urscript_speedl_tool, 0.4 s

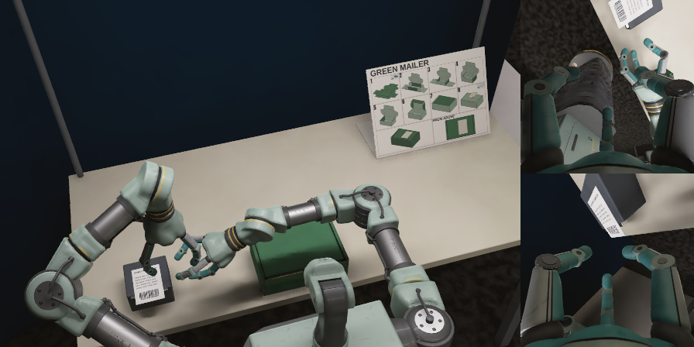R -250 1244 915, -84 53 -14, 39 40 -83, 52, tips 0 -34 147, 30 17 147, -29 17 146. L -250 1079 829, 0 100 0, -26 0 97, 89, tips 0 52 147, 45 -26 147, -45 -26 147. Base. Camera 1409, -3 70 71, 100 4 0

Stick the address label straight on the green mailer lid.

speedl(in_tool([0.019, 0.025, 0.043, 0.02, -0.03, -0.03]), a=5) # right
rq_move(162) # right
set_thumb([0.000, 0.000, 0.000]) # right
set_index([0.000, 0.000, 0.000]) # right
set_middle([0.000, 0.000, 0.000]) # right
speedl(in_tool([-0.001, 0.001, 0.000, 0.00, 0.00, 0.00]), a=5) # left
rq_move(95) # left
set_thumb([0.000, 0.000, 0.000]) # left
set_index([0.000, 0.000, 0.000]) # left
set_middle([0.000, 0.000, 0.000]) # left
set_base([0.000, 0.000, 0.000])
